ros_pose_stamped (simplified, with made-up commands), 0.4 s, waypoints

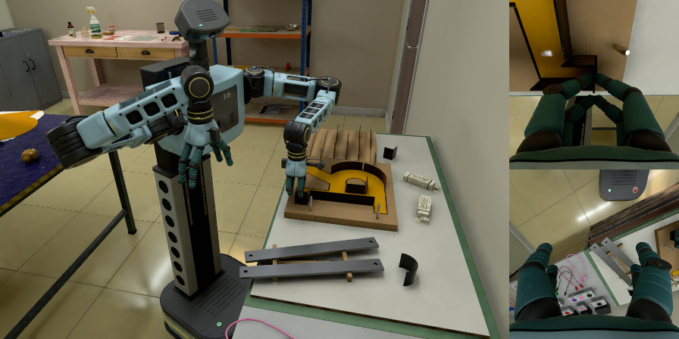R 337 -271 326, 0 0 -100, 0 100 0, 112, tips 19 -66 131, 19 66 131, -19 66 131, -19 -66 131. L 374 80 85, 0 0 -100, 41 -91 0, 0, tips 19 6 131, 19 -7 130, -19 -5 130, -19 6 130. Base. Camera 957 -815 794, -56 66 -50, 77 63 -3
right_pose: {position: {x: 0.3366, y: -0.2707, z: 0.3256}, orientation: {x: 0.000, y: -1.000, z: 0.000, w: 0.001}}
right_gripper: {position: 0.1117}
right_thumb: {thumb_x: 0.0186, thumb_y: -0.0659, thumb_z: 0.1311}
right_index: {index_x: 0.0186, index_y: 0.0657, index_z: 0.1312}
right_middle: {middle_x: -0.0186, middle_y: 0.0657, middle_z: 0.1312}
right_ring: {ring_x: -0.0186, ring_y: -0.0657, ring_z: 0.1312}
left_pose: {position: {x: 0.3742, y: 0.0803, z: 0.0847}, orientation: {x: 0.977, y: 0.212, z: 0.000, w: 0.000}}
left_gripper: {position: 0.0000}
left_thumb: {thumb_x: 0.0185, thumb_y: 0.0062, thumb_z: 0.1305}
left_index: {index_x: 0.0186, index_y: -0.0072, index_z: 0.1303}
left_middle: {middle_x: -0.0186, middle_y: -0.0045, middle_z: 0.1305}
left_ring: {ring_x: -0.0186, ring_y: 0.0060, ring_z: 0.1302}
base: {forward: 0.0000, left: 0.0000, turn_left: 0.000}

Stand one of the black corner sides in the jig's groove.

right_pose: {position: {x: 0.3368, y: -0.2706, z: 0.3255}, orientation: {x: 0.000, y: -1.000, z: 0.000, w: 0.001}}
left_pose: {position: {x: 0.3776, y: 0.0786, z: 0.0833}, orientation: {x: 0.976, y: 0.216, z: -0.001, w: 0.000}}
left_thumb: {thumb_x: 0.0185, thumb_y: -0.0051, thumb_z: 0.1248}
left_index: {index_x: 0.0186, index_y: 0.0115, index_z: 0.1205}
left_middle: {middle_x: -0.0186, middle_y: 0.0144, middle_z: 0.1197}
left_ring: {ring_x: -0.0186, ring_y: -0.0109, ring_z: 0.1206}
